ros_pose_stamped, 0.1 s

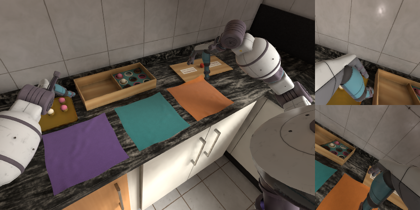R 746 -267 171, 0 0 -100, 100 0 0, 119, tips 21 -14 152, 30 130 154, 6 130 155. L 897 361 110, 38 -60 -70, -84 -54 0, 19, tips 21 -30 153, 22 -86 155, 9 -54 92. Base. Camera 166 326 662, 61 -38 -70, -47 -88 7
right_pose: {position: {x: 0.7459, y: -0.2670, z: 0.1712}, orientation: {x: -0.707, y: -0.707, z: 0.000, w: 0.000}}
right_gripper: {position: 0.1190}
right_thumb: {thumb_x: 0.0213, thumb_y: -0.0135, thumb_z: 0.1519}
right_index: {index_x: 0.0300, index_y: 0.1296, index_z: 0.1536}
right_middle: {middle_x: 0.0057, middle_y: 0.1303, middle_z: 0.1545}
left_pose: {position: {x: 0.8973, y: 0.3614, z: 0.1099}, orientation: {x: 0.809, y: -0.444, z: 0.338, w: 0.184}}
left_gripper: {position: 0.0194}
left_thumb: {thumb_x: 0.0214, thumb_y: -0.0301, thumb_z: 0.1529}
left_index: {index_x: 0.0224, index_y: -0.0855, index_z: 0.1548}
left_middle: {middle_x: 0.0089, middle_y: -0.0542, middle_z: 0.0923}
base: {forward: 0.0000, left: 0.0000, turn_left: 0.000}

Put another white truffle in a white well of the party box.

right_pose: {position: {x: 0.7460, y: -0.2670, z: 0.1713}, orientation: {x: -0.707, y: -0.707, z: 0.000, w: 0.000}}
left_pose: {position: {x: 0.8934, y: 0.3905, z: 0.1098}, orientation: {x: 0.842, y: -0.383, z: 0.347, w: 0.158}}
left_gripper: {position: 0.0191}
left_thumb: {thumb_x: 0.0215, thumb_y: -0.0301, thumb_z: 0.1530}
left_index: {index_x: 0.0221, index_y: -0.0852, index_z: 0.1548}
left_middle: {middle_x: 0.0089, middle_y: -0.0543, middle_z: 0.0916}
